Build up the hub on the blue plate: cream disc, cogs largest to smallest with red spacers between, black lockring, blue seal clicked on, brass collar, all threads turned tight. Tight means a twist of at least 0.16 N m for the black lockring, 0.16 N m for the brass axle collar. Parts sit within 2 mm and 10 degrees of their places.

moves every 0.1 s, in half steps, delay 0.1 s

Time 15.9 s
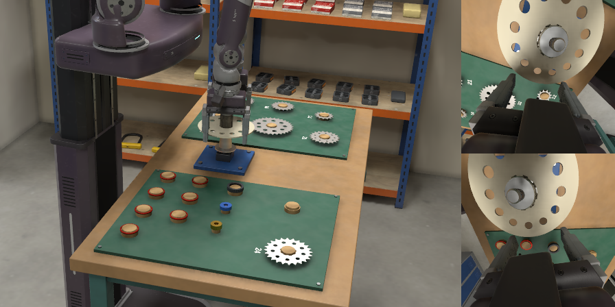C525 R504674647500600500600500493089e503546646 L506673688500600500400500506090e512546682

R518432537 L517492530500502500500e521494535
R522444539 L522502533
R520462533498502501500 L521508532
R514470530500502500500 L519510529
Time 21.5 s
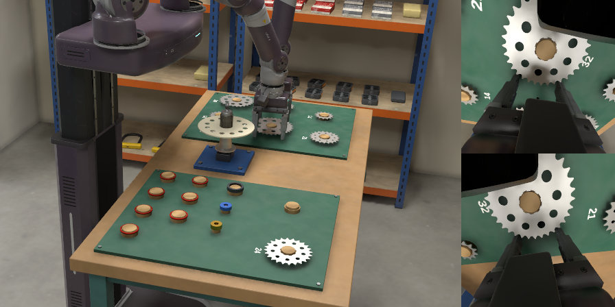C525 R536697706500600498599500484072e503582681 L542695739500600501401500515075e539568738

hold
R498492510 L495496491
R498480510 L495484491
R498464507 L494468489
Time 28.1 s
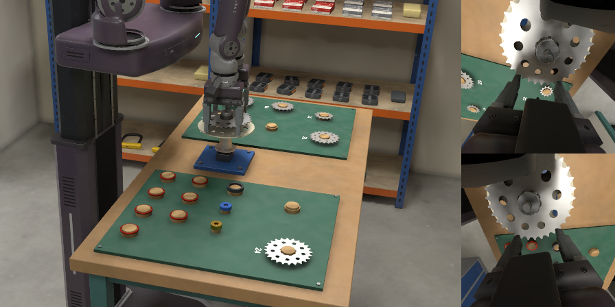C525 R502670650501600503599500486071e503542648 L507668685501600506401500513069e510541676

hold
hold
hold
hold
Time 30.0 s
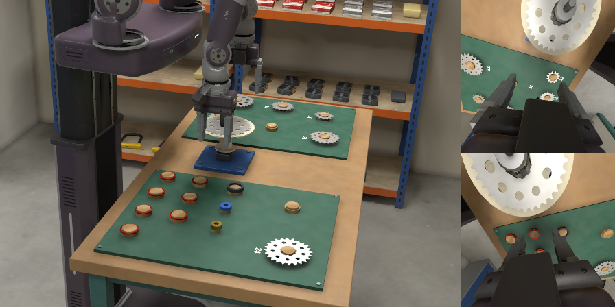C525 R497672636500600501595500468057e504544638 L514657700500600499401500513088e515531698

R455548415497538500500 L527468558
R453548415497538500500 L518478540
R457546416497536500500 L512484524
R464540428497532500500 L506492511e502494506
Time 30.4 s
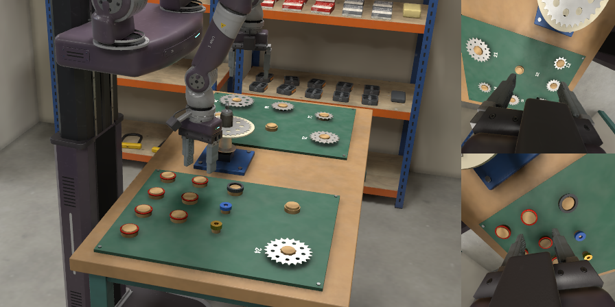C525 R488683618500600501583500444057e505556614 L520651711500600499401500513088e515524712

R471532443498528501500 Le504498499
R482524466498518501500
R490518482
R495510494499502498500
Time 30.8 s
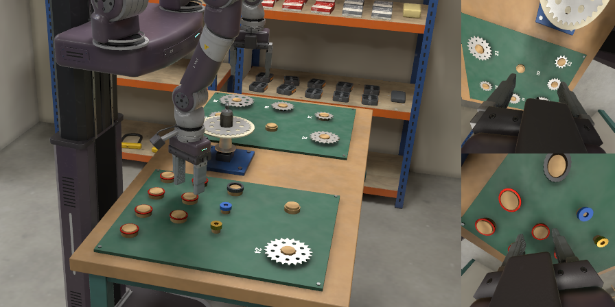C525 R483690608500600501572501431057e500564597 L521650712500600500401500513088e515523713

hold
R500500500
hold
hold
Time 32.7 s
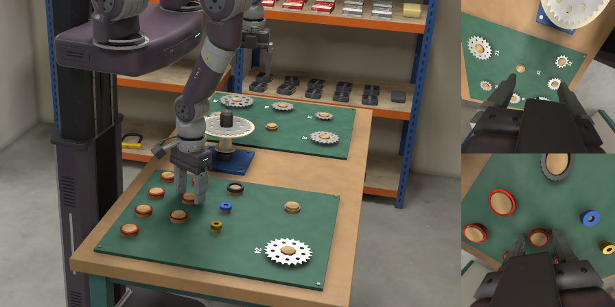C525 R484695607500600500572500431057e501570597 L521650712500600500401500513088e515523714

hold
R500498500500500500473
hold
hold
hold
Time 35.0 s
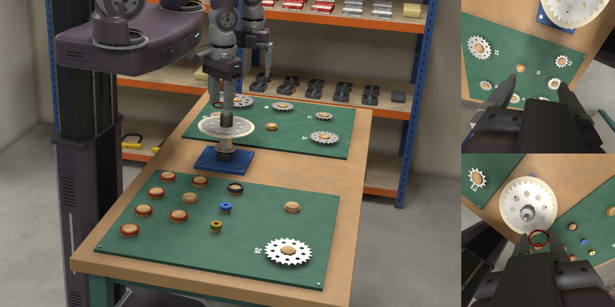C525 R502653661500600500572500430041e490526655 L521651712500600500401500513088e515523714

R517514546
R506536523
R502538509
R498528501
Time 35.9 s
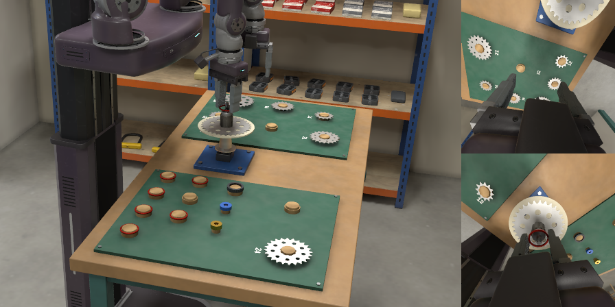C525 R505661668500600500572500430041e494534662 L521651712500600500401500513088e515523714

R497498497
hold
R497498497
hold
hold
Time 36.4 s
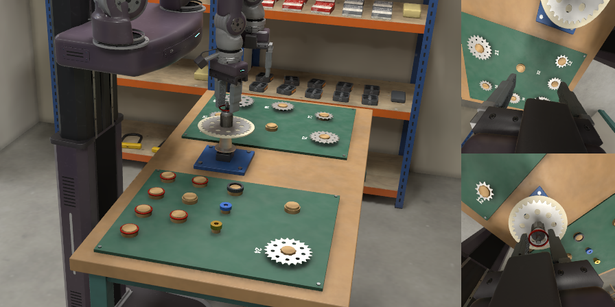C525 R505660668500600500572500431041e494534661 L521651712500600500401500513088e515523714

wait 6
R497504500
R498508501
R498508501
R498508501
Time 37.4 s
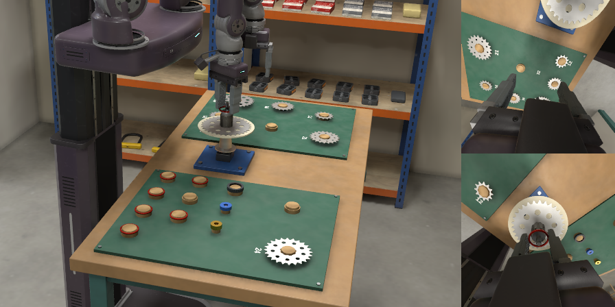C525 R505662668500600500572500430041e494535662 L521651712500600500401500513088e515523714

R499510498
R499510498
R496508498
R497510500
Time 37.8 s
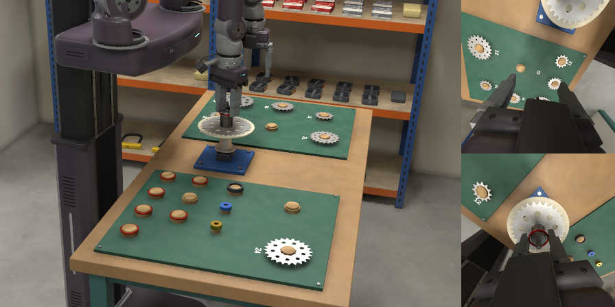C525 R505664668500600500572500431041e495537662 L521651712500600500401500513088e515523714

R499514498
R496518498
R499520498
R500520500
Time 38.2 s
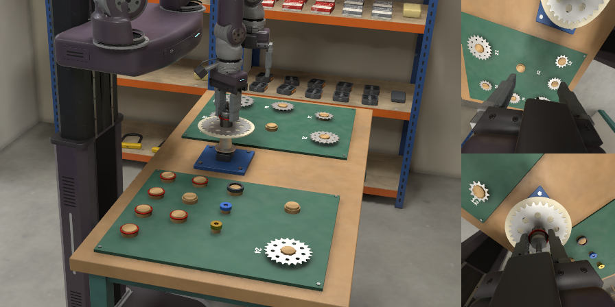C525 R505668668500600500572500431041e496541663 L521651712500600500401500513088e515523714

R497520500
R497520500
Re531510516
R499502498500500500516e531500516
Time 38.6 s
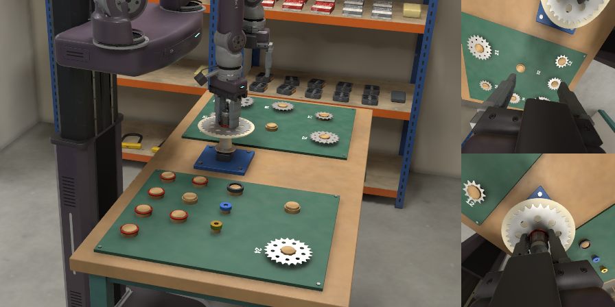C525 R505672668500600500572500431041e496545663 L521651712500600500401500513088e515523714

Re531498516
Re531498516
Re531498516
Re531498516
Re531498516
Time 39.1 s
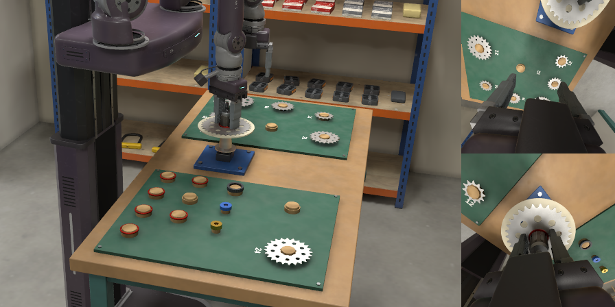C525 R505672668500600500572500431057e496545663 L521651712500600500401500513088e515523714

Re531498516
Re531498516
Re531498516
Re531498516
Re531498516
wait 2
R497484500
R497464500
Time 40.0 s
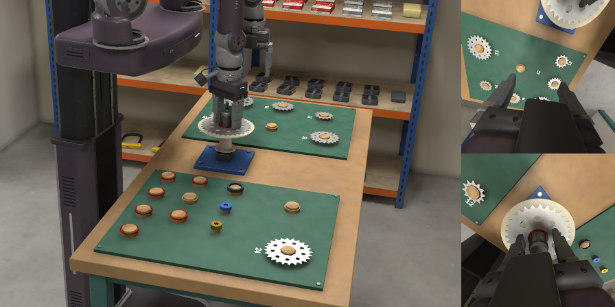C525 R505672668500600500572500431057e496545663 L521651712500600500401500513088e515523714

R496438498
R493424495
R490426491
R487436487
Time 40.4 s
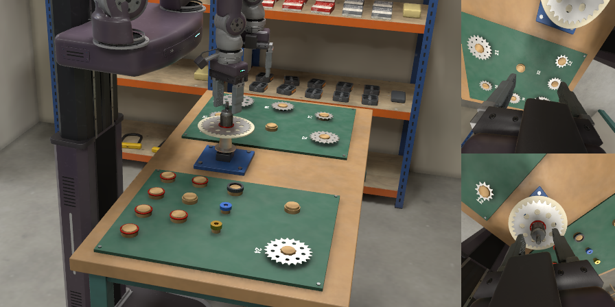C525 R505657667500600500572500431057e490531659 L521651712500600500401500513088e516523714

R487454487
R490472491
R493486495
hold
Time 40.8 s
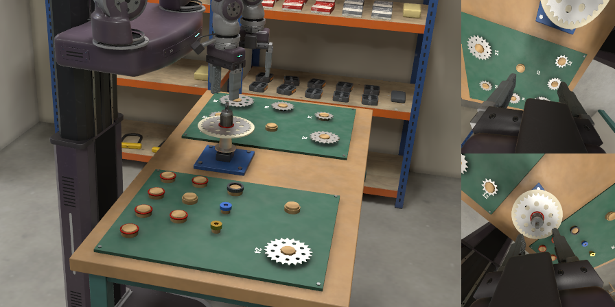C525 R503650666500600500572500431057e486525657 L521650712500600500401500513088e516523714

hold
hold
B499504502
B495515507
B490530513
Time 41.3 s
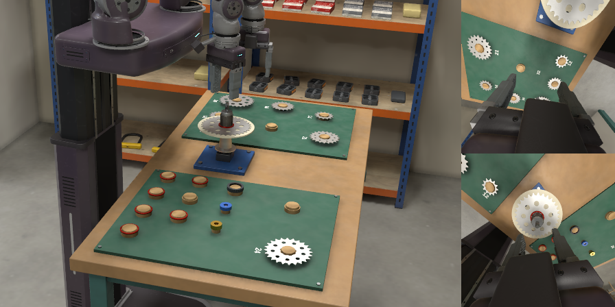C525 R503650666500600500572500431057e485525657 L521650713500600500401500513088e515523714

B486543518
B484550521
B484550521
B487541517
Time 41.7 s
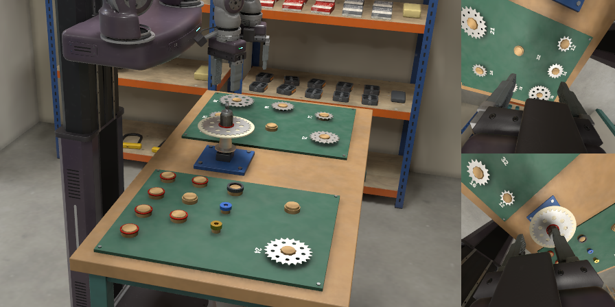C525 R504650686500600500575500434057e486525676 L519650734500600500400500508088e514523735

B491528512
B496512505
hold
hold
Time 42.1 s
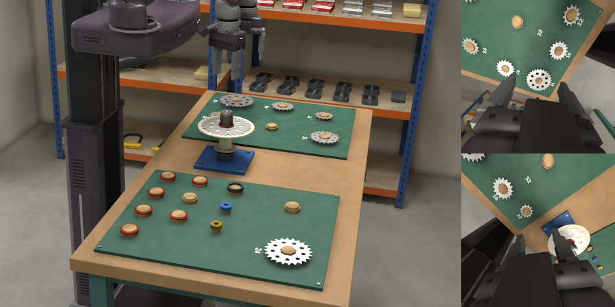C525 R503650703500600499578500437057e487525691 L517651752500600499400500504088e512523750

hold
hold
hold
hold
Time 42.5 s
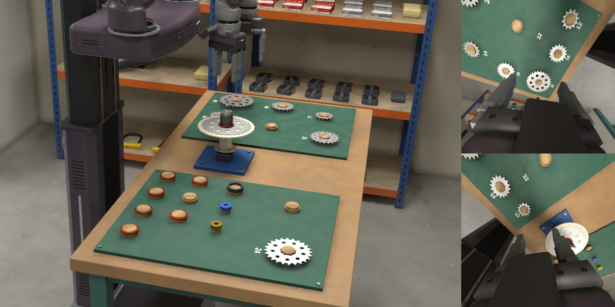C525 R504650701500600500578500437057e487525691 L518651749500600500400500504088e512523750

hold
hold
R500510510500496500525 L496510508500500500494
R504522533500490500500 L496524527
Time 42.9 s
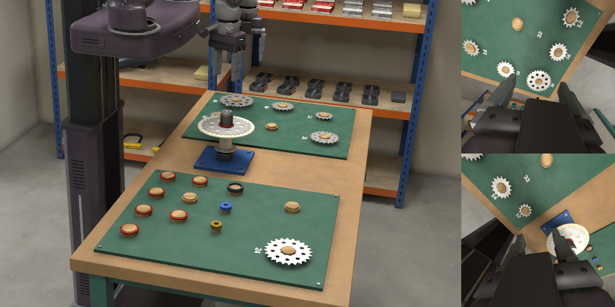C525 R504650702500600500578500437057e487525691 L518651750500600500400500504088e512523751

R510536559500482500500 L496542548
R513546578500478500500 L494556562502502499500
R513554585500474500500 L493566570
R513558588502472499500 L492568575
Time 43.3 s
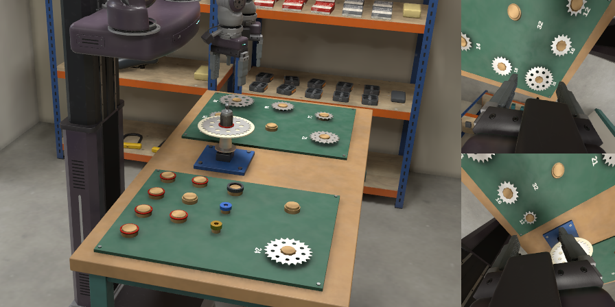C525 R506659715500600499586500448082e491536703 L517661760500600499400500505082e521536763

R514558589502472499500 L492570575
R513558591502472499500 L492570575
R513558591503472500500 L490568573503502500500
R513558588503474500500 L491564570
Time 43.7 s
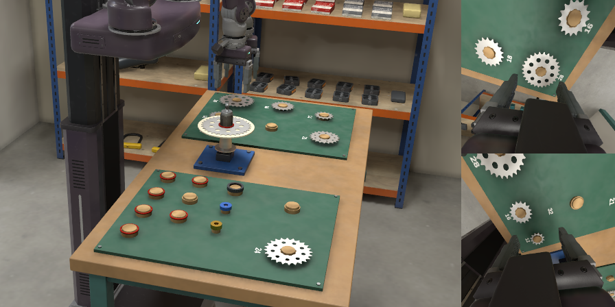C525 R509672734500600499594500467082e492551716 L516676777500600499400500505082e524551783

R513556588502474499500 L493556560
R513554585503474497500 L496546548
R513550575503476497500 L497534531
R510542559502480499500 L497520515
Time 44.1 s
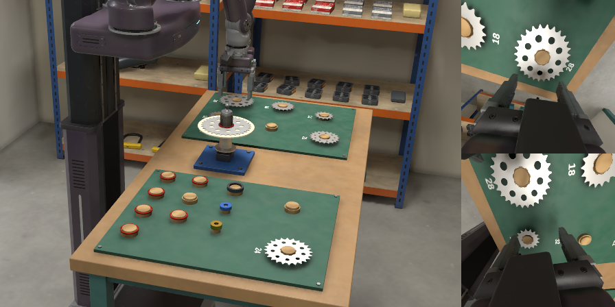C525 R511683750500600499599500483082e491563723 L515687788500600499400500506082e522560793

R505532537503486500500 L498510504
R503522519
R502510506 L499500498
R500502503
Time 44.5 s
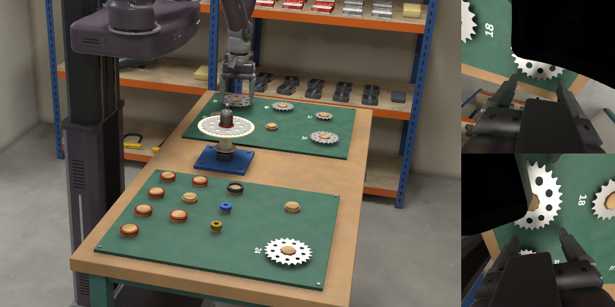C525 R513691759499600499600501493082e490574727 L515691790500600500400500506082e522564795

hold
R499500498
hold
hold
hold
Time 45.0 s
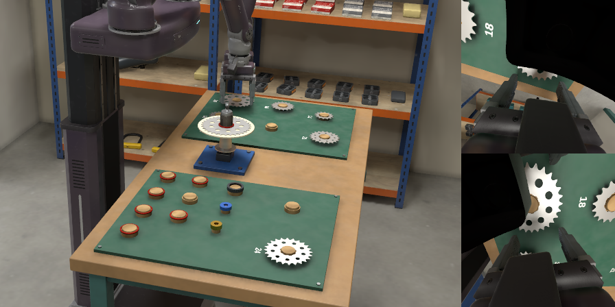C525 R513691760500600500600500493082e490575727 L515691790500600500400500506082e522564795

R497498500
hold
R497498500
R497498500
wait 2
R494510499 L500508500
R492522499 L501520502502502499500
R493524498 L500524503
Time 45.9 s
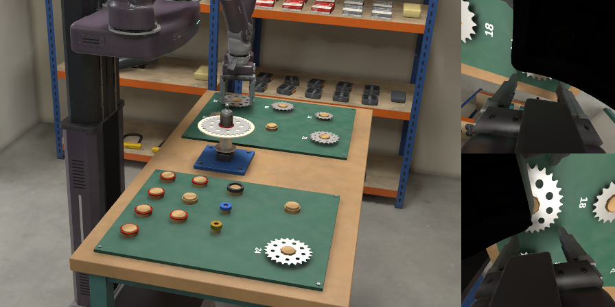C525 R513692760500600500600500493082e490576727 L515691790500600500400500506082e522564795

R496518498 L497518500
R497510503 L498508494
R498502504 L499502493500500500500
R498498504 L498498491
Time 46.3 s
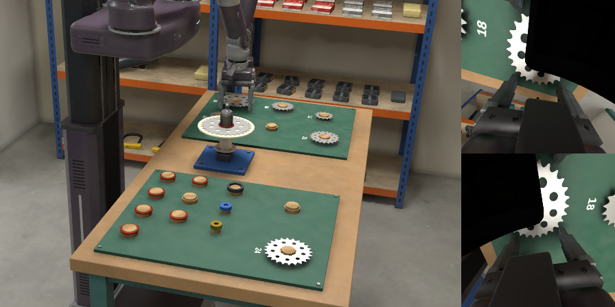C525 R512696760500600500600500493082e490580728 L515696790500600500400500507082e523569795

R499498506 L498498491
hold
hold
hold
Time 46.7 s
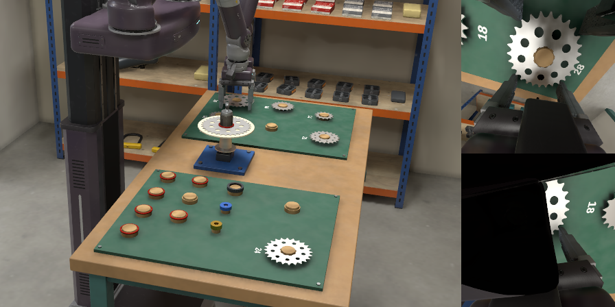C525 R512696761500600500600500493082e490581728 L515696789500600500400500507082e523569794

R497498497499500498480 L497498500500500500480
hold
hold
R499496511504498499500
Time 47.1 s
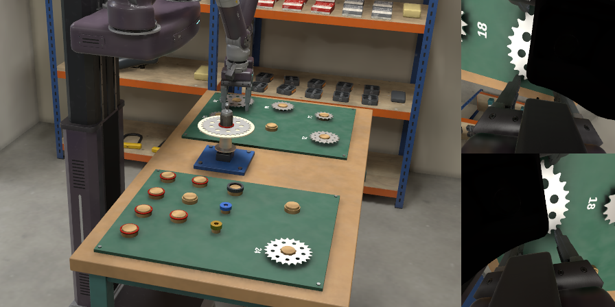C525 R512697760500600498600500492065e490581728 L515696790500600501400500508066e523569795

hold
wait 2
L497498490497498500506
hold
hold
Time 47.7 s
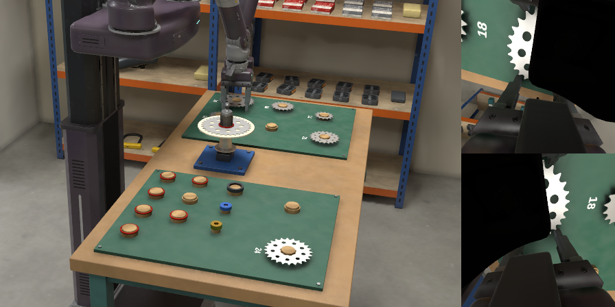C525 R512697760500600498600500492064e490581728 L515695790500600502400500508065e523569795

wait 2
R499480511 L497484490
R499464508 L495470488
R496454495 L494460474497500500500
R495452478504498499500 L494458458
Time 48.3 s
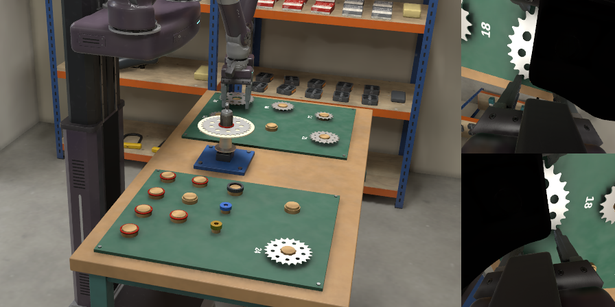C525 R512694760500600498600500492064e489578728 L515692790500600502400500507065e523566794

R492458462504500499500 L493462441496502501500
R490466451503500500500 L494470430
R492470447503500500500 L493474425496504501500
R492470447503500500500 L494474427
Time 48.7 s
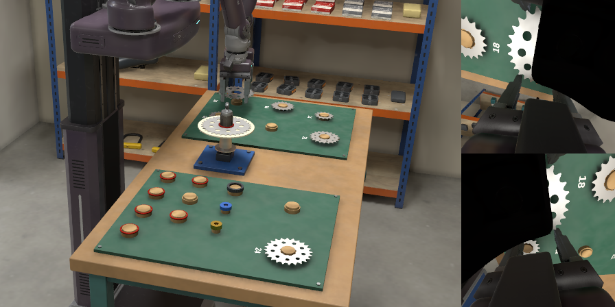C525 R511686749500600498599500490064e491564723 L514684779500600502400500509065e526558781

R492470447504500499500 L493474425494502499500
R491470448504500499500 L493474425494504499500
R492470447503500500500 L493472425
R493468448502500499500 L496472426496504498500
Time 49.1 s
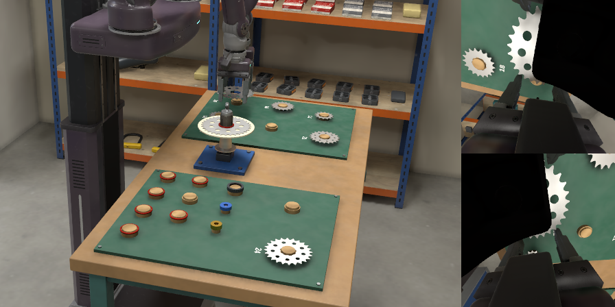C525 R509681737500600499599500487064e493558718 L513680767500600502401499512065e528554768

R493470448503500497500 L496474426
R493470448504500499500 L496474426494504499500
R493470448504500499500 L497474427494504499500
R495470450502500499500 L497474427494504499500
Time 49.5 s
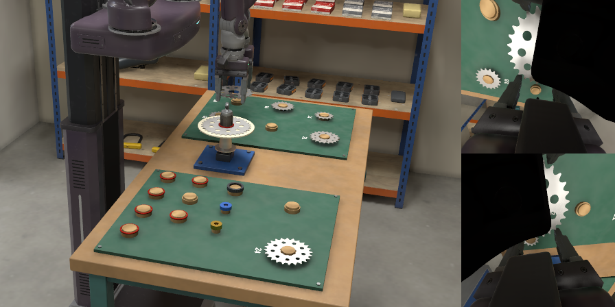C525 R508676723500600499599500485064e494550711 L512674753500600502401499514064e527549750

R495472447502500499500 L496472426494504499500
R495472447503500497500 L497472424
R495470447503500497500 L497472424496504498500
R495470447503500497500 L498474426496504498500
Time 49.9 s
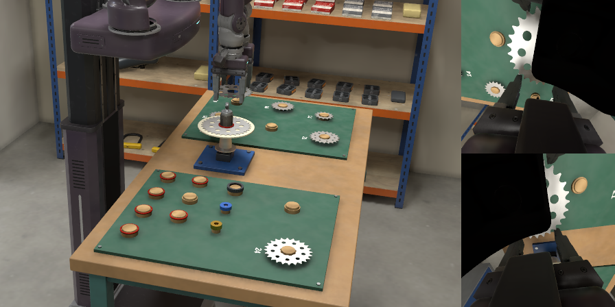C525 R506669708500600499598500482064e495542699 L511669738499600502401499517064e519541731

R493472448503502497500 L497474424493506498500
R492474447 L497472424493506498500
R493476448503502497500 L498472426495506497500
R495476447503502497500 L500472425
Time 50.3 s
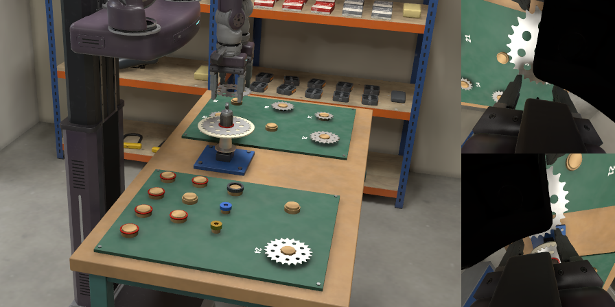C525 R505664696500600499598500480064e494538691 L511664726499600502402498519064e512537724

R494476445502502499500 L499472423495506497500
R494476445502502499500 L500472425
R493478448503502497500 L501472426496506498500
R493478451503504500500 L501470429496506498500
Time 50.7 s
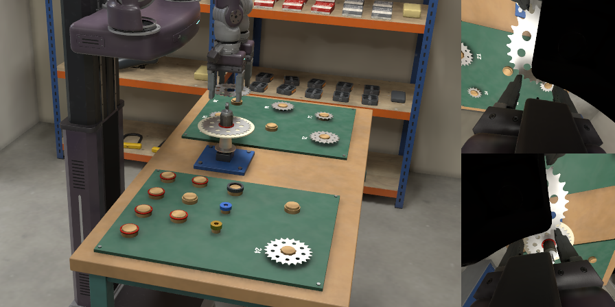C525 R503659683500600499598500478064e491532680 L510659713499600502402499522064e506532716

R494482458 L502472436
R496488470502502499500 L499480446
R495492475 L497486453495502497500
R494492477 L496488454
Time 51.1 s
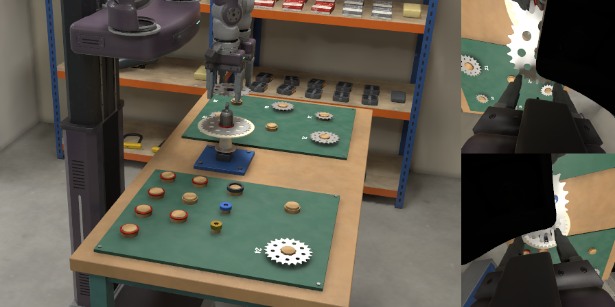C525 R502655671500600499597500475064e491528670 L510655701499600503403498525064e501529711

R494494468502502499500 L497488446495502497500
R496494454 L498490432495504497500
R494498445503502500500 L496492423493504498500
R491502445503504500500 L495496421493504498500
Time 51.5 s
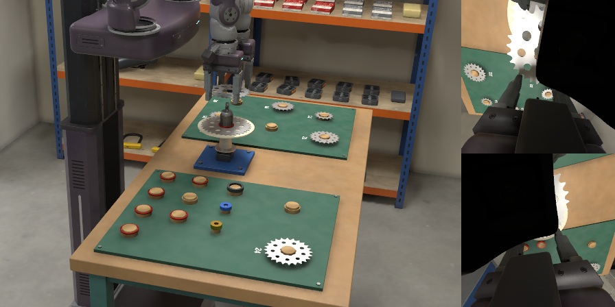C525 R502654664500600499597499474064e489527664 L509654693499600503404499526064e499529708

R493508457 L495502434493504498500
R495512478 L497510456
R497512497 L497510474
R498506507
